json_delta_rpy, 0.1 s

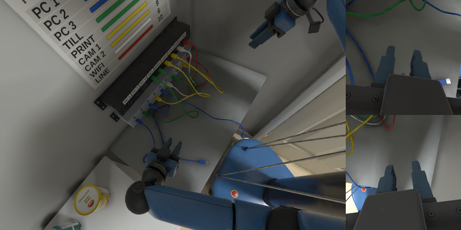R 385 -258 1043, 47 14 -87, 31 -95 1, 28. L 447 184 903, 17 -79 -59, -97 -22 2, 28. Base. Camera 308 269 1464, 34 -29 -90, -81 -57 -13

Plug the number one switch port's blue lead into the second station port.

{"left": {"position": {"x": -6.2, "y": -0.4, "z": -2.8}, "rotation": {"roll": 4.1, "pitch": -2.5, "yaw": -5.8}}}
